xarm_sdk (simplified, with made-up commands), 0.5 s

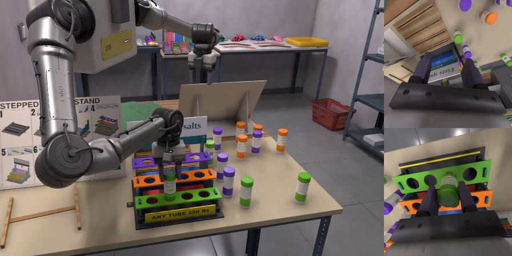R 334 -188 151, 8 -15 -99, -87 -49 0, 40. L 331 189 349, 0 0 -100, 99 -13 0, 60. Base. Camera 619 -957 695, -25 87 -42, 96 28 2
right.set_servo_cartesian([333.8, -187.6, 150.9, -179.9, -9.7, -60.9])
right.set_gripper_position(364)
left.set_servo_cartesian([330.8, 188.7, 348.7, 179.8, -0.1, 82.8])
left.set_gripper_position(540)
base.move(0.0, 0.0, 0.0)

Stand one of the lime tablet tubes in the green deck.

right.set_servo_cartesian([333.6, -187.5, 108.6, -180.0, -9.7, -60.9])
right.set_gripper_position(500)
left.set_servo_cartesian([330.7, 189.0, 348.7, 179.9, -0.1, 82.8])
base.move(-0.1, 0.2, 0.0)
